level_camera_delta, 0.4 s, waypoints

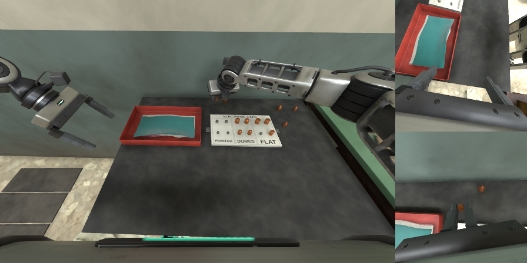R 87 377 495, -10 85 51, 98 0 20, 15. L -296 313 253, 57 82 -3, -6 0 -100, 109. Base. Head 0 52. Camera 458, 0 79 61, 100 0 0

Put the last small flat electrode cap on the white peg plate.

R615501396499516500485 L500500500500500500500 E500499
